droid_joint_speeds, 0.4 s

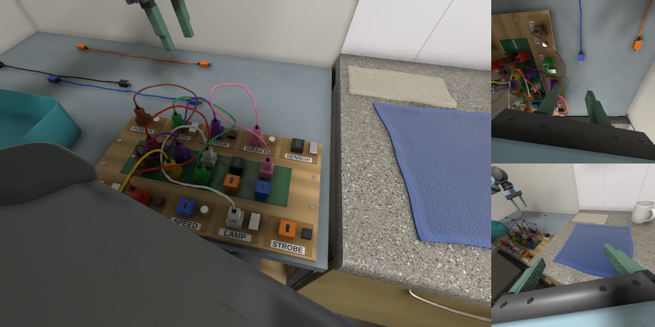R joints 95 111 -56 127 -31 41 -52, 413 -354 1100, 59 70 -40, 77 -64 1, 110. L joints 138 60 -93 86 111 -97 118, 532 365 1040, 0 -23 -97, 100 -2 1, 48. Torso joints 372. Base. Head 28 55. Camera 190 34 1263, 51 27 -82, 47 -88 0

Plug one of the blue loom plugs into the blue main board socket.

[0.00, 0.00, 0.00, 0.00, 0.00, 0.00, 0.00, 0.00, -0.73, 0.49, 0.17, -0.12, 0.77, 0.88, -0.38, 0.57, 0.000, 0.000, 0.000, 0.000, 0.00, 0.00]
